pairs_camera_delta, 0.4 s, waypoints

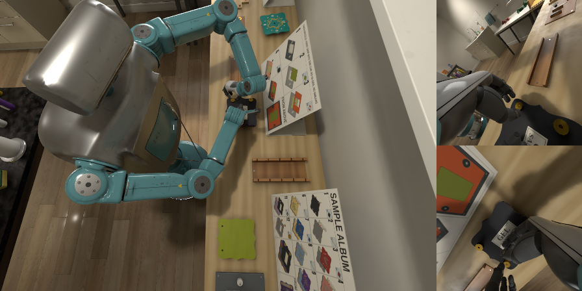R 109 -181 938, 17 -74 65, 0 66 75, 5, tips 15 37 125, 21 57 125, 4 57 126. L 75 -238 949, 7 31 95, 81 54 -23, 26, tips 15 -26 125, 24 -67 125, 6 -67 125. Base. Camera 1718, -6 -32 -95

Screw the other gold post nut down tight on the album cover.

R: position x=+1 y=+5 z=+12 rotation rx=+1.0 ry=+0.4 rz=-0.4 grip=+8 thumb thumb_x=+0 thumb_y=-1 thumb_z=+0 index index_x=+0 index_y=+0 index_z=+0 middle middle_x=+0 middle_y=+16 middle_z=+3 | L: position x=+13 y=+0 z=+0 rotation rx=-2.3 ry=-9.4 rz=-28.4 grip=+1 thumb thumb_x=+0 thumb_y=-1 thumb_z=+0 index index_x=+0 index_y=+0 index_z=+0 middle middle_x=+0 middle_y=+0 middle_z=+0
